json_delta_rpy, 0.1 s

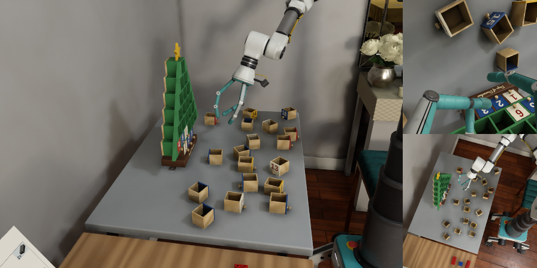R 577 -181 102, 35 30 -89, 62 63 46, 58, tips 0 30 179, 33 19 200, -33 19 200. Camera 515 976 653, 12 -88 -47, -99 -12 -5

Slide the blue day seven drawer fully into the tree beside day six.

{"arm": {"position": {"x": -11.3, "y": -22.0, "z": -2.9}, "rotation": {"roll": 0.4, "pitch": 0.3, "yaw": 4.4}}}
